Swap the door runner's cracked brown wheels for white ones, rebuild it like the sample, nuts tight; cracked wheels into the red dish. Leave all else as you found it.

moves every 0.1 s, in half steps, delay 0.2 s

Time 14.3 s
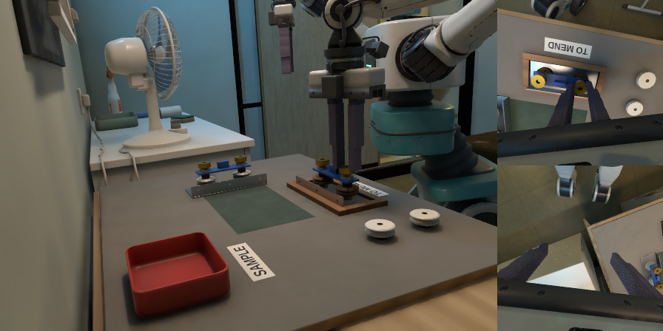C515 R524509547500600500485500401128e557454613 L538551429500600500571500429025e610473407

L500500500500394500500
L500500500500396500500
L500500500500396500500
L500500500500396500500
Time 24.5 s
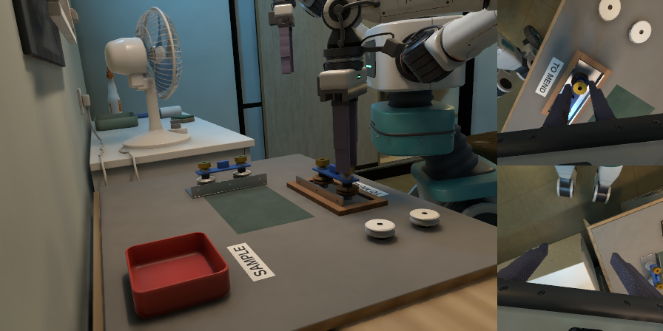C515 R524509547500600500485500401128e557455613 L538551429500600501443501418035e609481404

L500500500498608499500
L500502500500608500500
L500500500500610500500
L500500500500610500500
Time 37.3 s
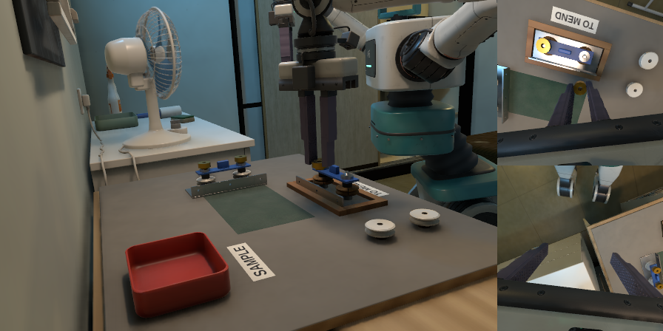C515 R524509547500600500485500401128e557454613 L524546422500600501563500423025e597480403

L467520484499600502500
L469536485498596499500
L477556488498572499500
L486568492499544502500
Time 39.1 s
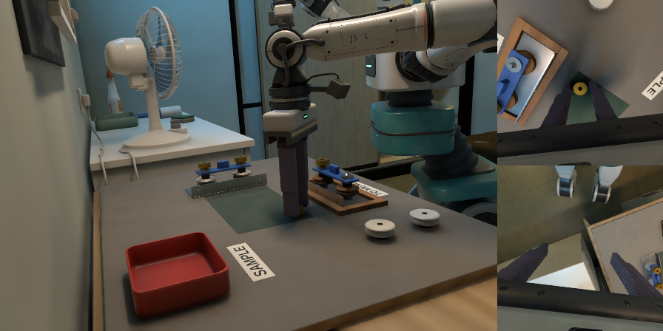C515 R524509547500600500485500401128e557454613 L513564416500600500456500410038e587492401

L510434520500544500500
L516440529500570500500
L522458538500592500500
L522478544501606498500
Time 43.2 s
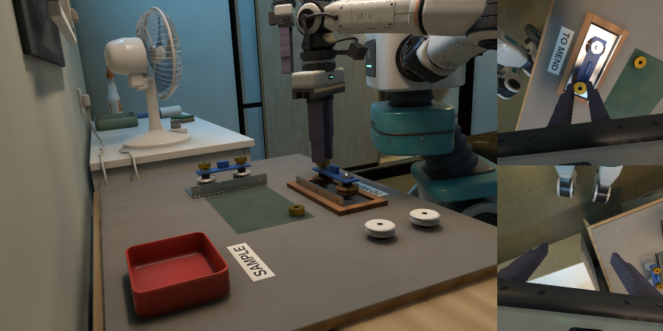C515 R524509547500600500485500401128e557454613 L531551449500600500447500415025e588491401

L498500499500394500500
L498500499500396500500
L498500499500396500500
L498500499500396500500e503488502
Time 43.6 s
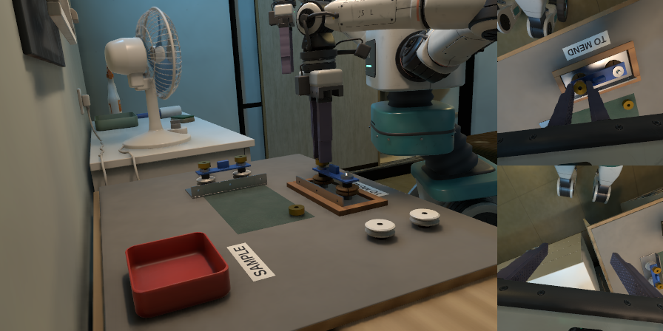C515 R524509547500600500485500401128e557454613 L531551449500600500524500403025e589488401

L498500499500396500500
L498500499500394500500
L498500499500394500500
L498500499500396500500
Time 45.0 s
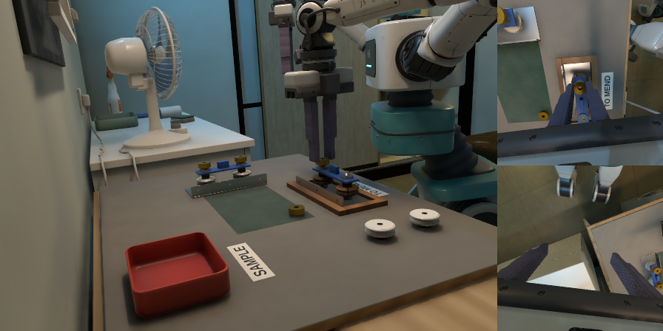C515 R524509547500600500485500401128e557454613 L530551449500600500590500543025e591477405

hold
hold
L500500500500526500500
L500500500500570500500
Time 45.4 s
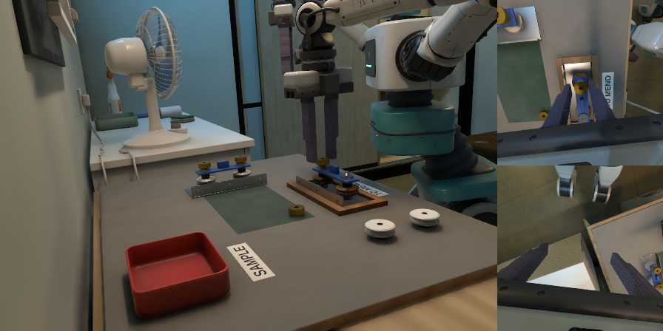C515 R524509547500600500485500401128e557454613 L530551449500600500591500543035e591477405

L501502498500600500500
L501502498500608500500
L502500501500608500500
L500500500500610500500
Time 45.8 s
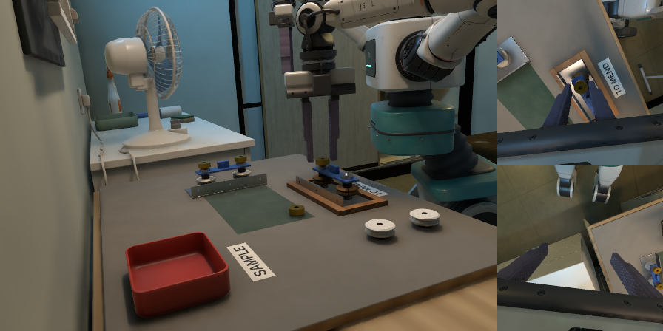C515 R524509547500600500485500401128e557454613 L530551448500600500599500488035e590481403

L500500500500610500500
L500500500500610500500
L500500500499610502500
L500502500499608502500
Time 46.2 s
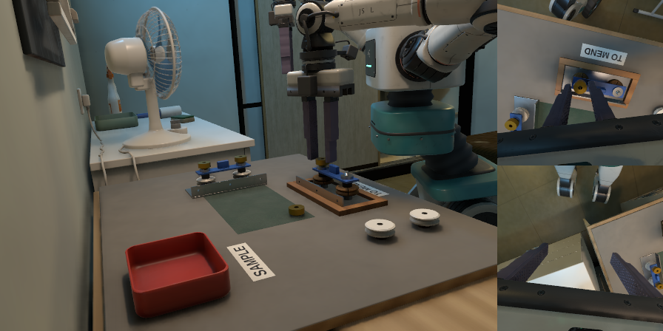C515 R524509547500600500485500401128e557454613 L530551449500600501558500419035e589486402

L500500500500608500500
L500500500498610499500
L501500498498610499500
L500500500500610500500
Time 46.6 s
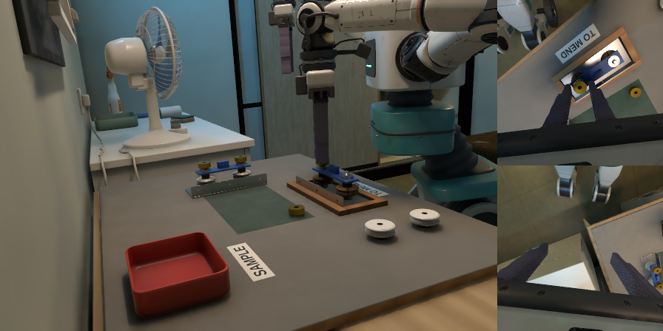C515 R524509547500600500485500401128e557454613 L530551449500600500479500402035e588489401

L500500500500610500500
L500500500500610500500
L500500500500608500500
L500500500500608500500
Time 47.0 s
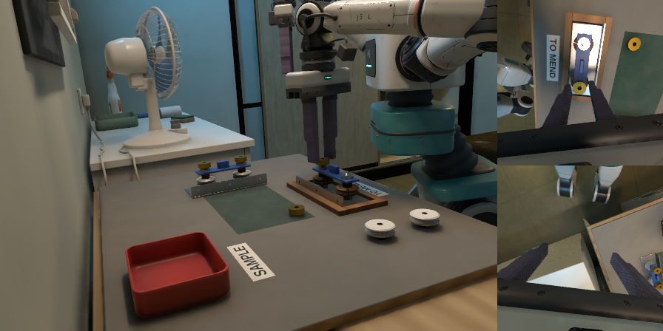C515 R524509547500600500485500401128e557454613 L530551449500600500413500451035e587492401

L500500500500610500500
L500500500500610500500
L500502500500610500500
L500502500502610501500
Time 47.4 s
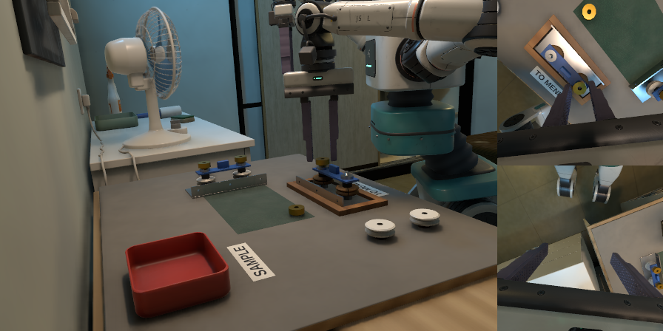C515 R524509547500600500485500401128e557454613 L530551449501600500405501531035e587494400

L500500500502610501500
L500500500499608502500
L500500500499608502500
L500500500500610500500
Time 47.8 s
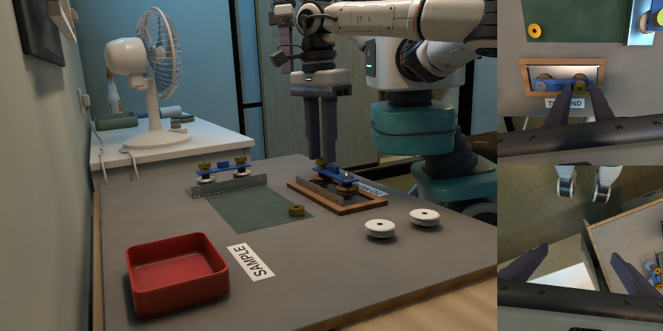C515 R524509547500600500485500401128e557454613 L530551449500600500460500591035e587494400

L500500500500586500500
L500500500500540500500
hold
hold
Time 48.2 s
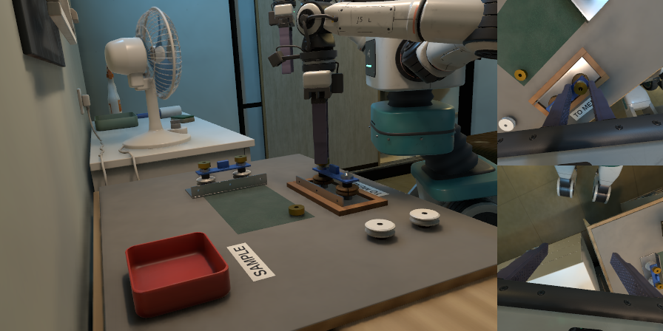C515 R524509547500600500485500401128e557454613 L530551448500600500527500596035e587495400

L502500501500500500465
hold
hold
hold
hold
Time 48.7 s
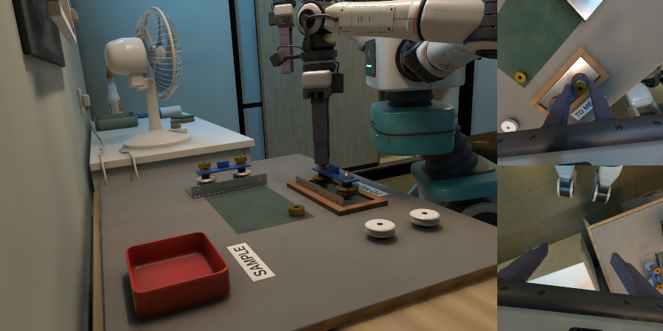C515 R524509547500600500485500401128e557454613 L531551449500600500528500596035e587495400

L500500500500492500500
L500500500500454500500
L500500500500412500500
L500500500500394500500
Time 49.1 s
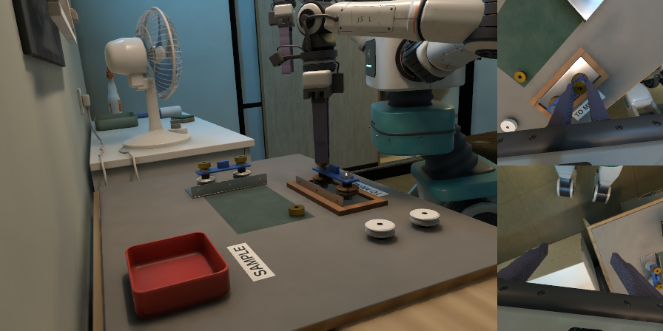C515 R524509547500600500485500401128e557454613 L531551449500600500526500597025e587495400

L500500500500390500500e501502498
L500500500500390500500
L500500500500390500500
L500500500500390500500
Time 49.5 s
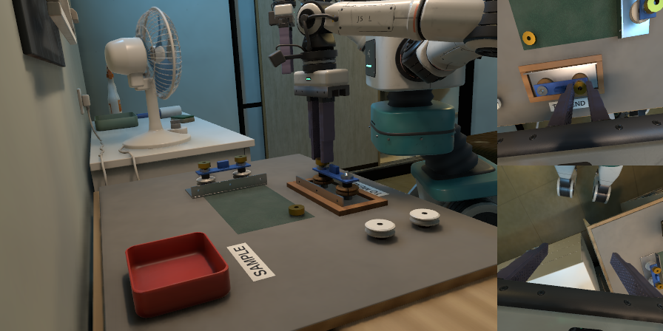C515 R524509547500600500485500401128e557454613 L531551449500600500454500589025e587494400

L500500500500390500500
L500500500502392501500
L500500500500392500500
L500500500500390500500
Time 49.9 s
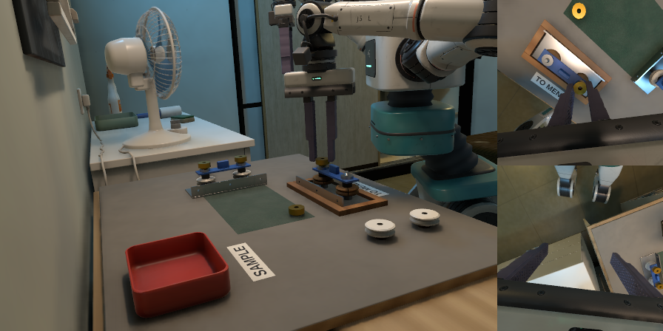C515 R524509547500600500485500401128e557454613 L531551449500600500403500525025e587494400

L500500500500390500500
L500500500500390500500
L500500500500390500500
L500500500500390500500e502494501
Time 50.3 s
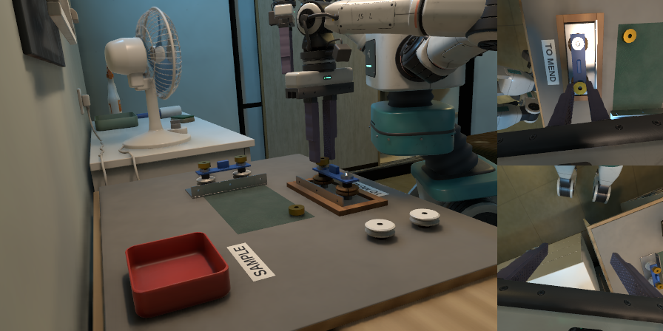C515 R524509547500600500485500401128e557454613 L531551449500600500416500445025e588492401

L500500500500390500500
L500500500500390500500
L500500500500390500500
L500500500500390500500
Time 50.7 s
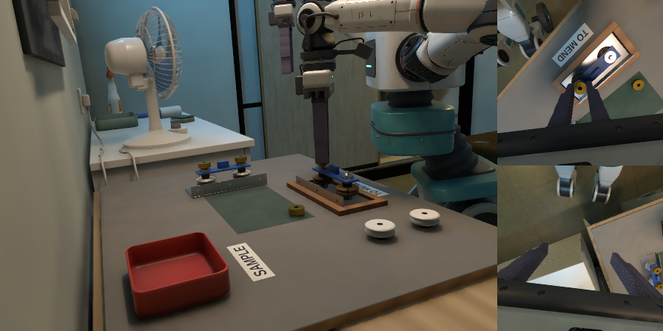C515 R524509547500600500485500401128e557455613 L531551449500600500485500401025e588490401

L500500500500390500500
L500500500500390500500e505484504
L500500500500390500500
L500500500500392500500
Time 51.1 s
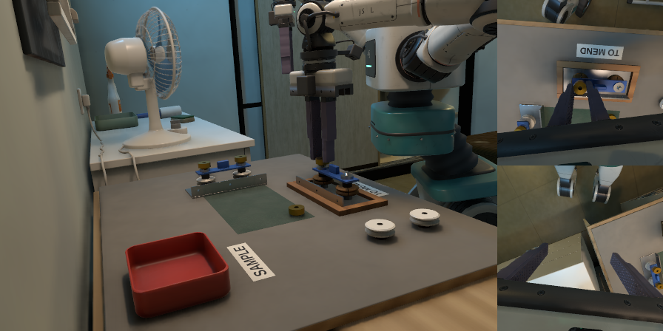C515 R524509547500600500485500401128e557455613 L531551449500600500563500422025e589486402

L500500500500392500500
L500500500500390500500
L500500500500398500500
L500500500500436500500
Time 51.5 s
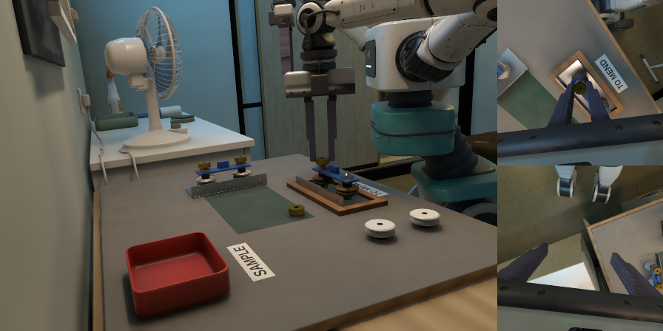C515 R524509547500600500485500401128e557455613 L531551449500600500600500494025e590481403

hold
hold
L500500500500500500500
L500500500500500500510
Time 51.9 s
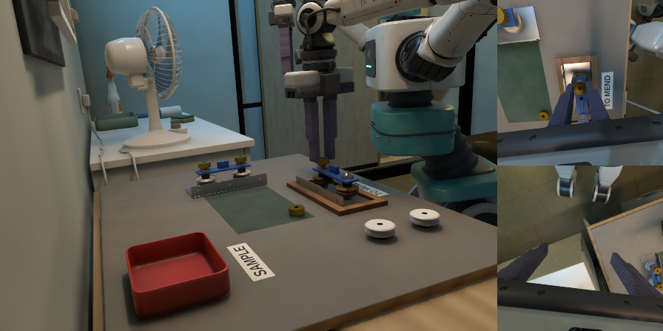C515 R524509547500600500485500401128e557455613 L531551449500600500591500542025e591476405

hold
hold
hold
L500500500500508500500
L500500500500546500500
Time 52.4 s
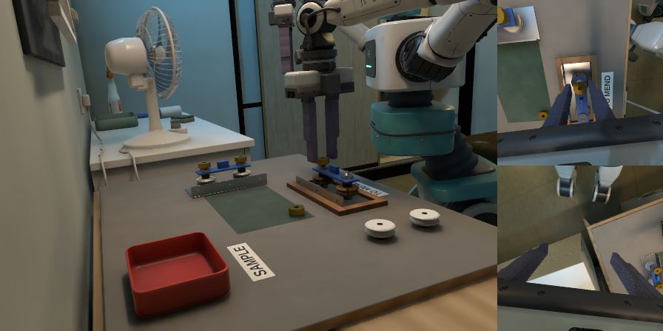C515 R524509547500600500485500401128e557455613 L531551449500600500591500542035e591476405

L500500500500588500500
L500500500500606500500
L500500500500608500500
L500502500500610500500
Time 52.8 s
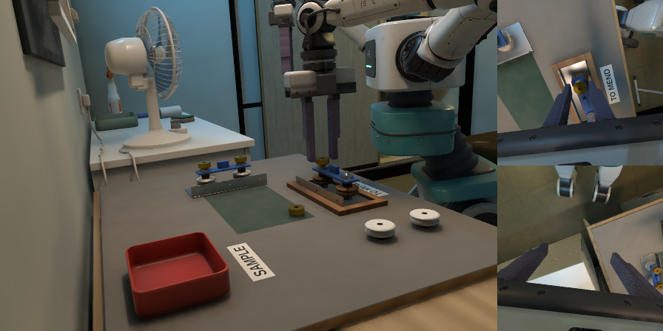C515 R524509547500600500485500401128e557455613 L531551449500600500600500509035e591479404

L500502500500610500500
L501500498500610500500
L500500500500610500500
L500500500499608502500
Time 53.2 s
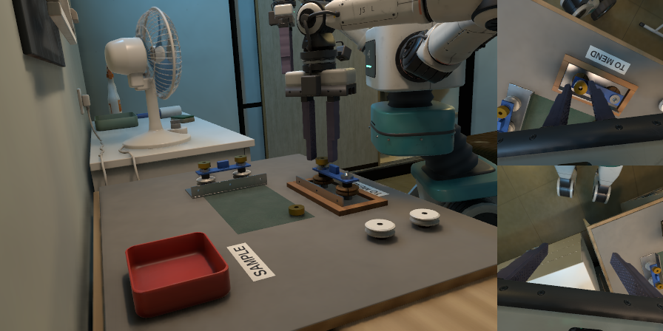C515 R524509547500600500485500401128e557455613 L530551449500600500574500432035e589486402

L500500500499608502500
L501500498498610499500
L501502498498610499500
L500500500500610500500
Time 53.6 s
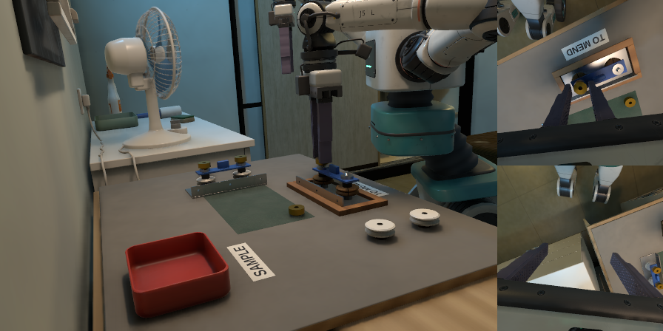C515 R524509547500600500485500401128e557455613 L530551449499600501500501400035e589489401

L502500501500610500500
L500500500500608500500
L500500500500608500500
L500500500500610500500
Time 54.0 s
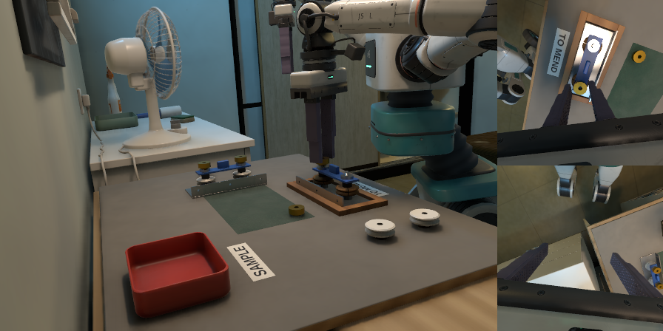C515 R524509547500600500485500401128e557455613 L531551449500600500425500434035e588492401

L500500500499610502500
L500500500499610502500
L500500500500610500500
L500500500500610500500
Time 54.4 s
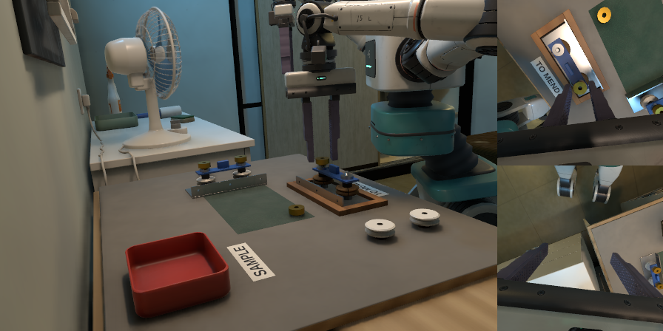C515 R524509547500600500485500401128e557455613 L531551449500600500401500511035e587494400

L500500500500610500500
L500500500500608500500
L500502500500608500500
L500502500500610500500
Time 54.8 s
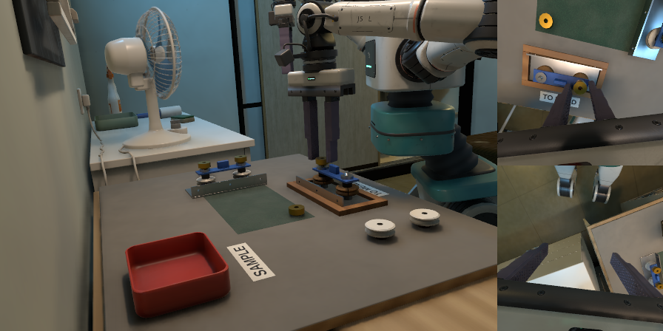C515 R524509547500600500485500401128e557455613 L531551449500600500442500581035e587495400

L500500500500602500500
L500500500500564500500
L500500500
hold
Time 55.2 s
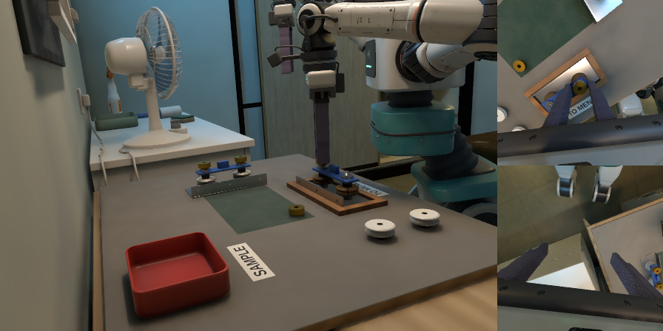C515 R524509547500600500485500401128e557455613 L531551449500600500518500598035e587495400

hold
L500500500500500500465
hold
hold
hold
